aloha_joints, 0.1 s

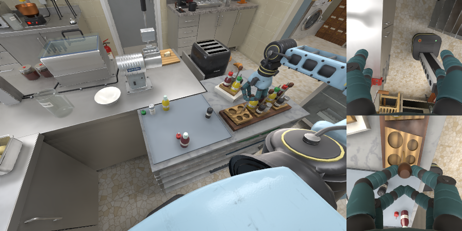R joints 67 108 -73 99 -84 84 -5, 318 -573 185, 0 0 -100, -100 5 0, 15, tips 20 -15 129, 19 16 130, -19 5 125, -19 -5 125. L joints 10 120 7 116 -56 92 -64, 357 359 357, 0 0 -100, 0 -100 0, 112, tips 19 66 131, 19 -66 131, -19 -66 131, -19 66 131. Torso joints 800. Base. Head -30 52. Camera 117 -39 613, 53 -31 -79, -50 -87 0
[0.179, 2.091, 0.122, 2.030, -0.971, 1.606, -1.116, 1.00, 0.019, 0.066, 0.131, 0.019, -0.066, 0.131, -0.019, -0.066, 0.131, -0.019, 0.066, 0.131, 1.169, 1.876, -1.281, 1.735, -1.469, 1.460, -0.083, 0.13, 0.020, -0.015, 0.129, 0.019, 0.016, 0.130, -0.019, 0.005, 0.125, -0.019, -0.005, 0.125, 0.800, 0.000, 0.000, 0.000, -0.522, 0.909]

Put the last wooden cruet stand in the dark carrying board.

[0.180, 2.091, 0.121, 2.031, -0.971, 1.606, -1.116, 1.00, 0.019, 0.066, 0.131, 0.019, -0.066, 0.131, -0.019, -0.066, 0.131, -0.019, 0.066, 0.131, 1.161, 1.874, -1.295, 1.734, -1.472, 1.437, -0.107, 0.00, 0.019, 0.014, 0.113, 0.018, -0.027, 0.097, -0.019, -0.024, 0.102, -0.019, 0.025, 0.101, 0.800, 0.000, 0.000, 0.000, -0.521, 0.908]
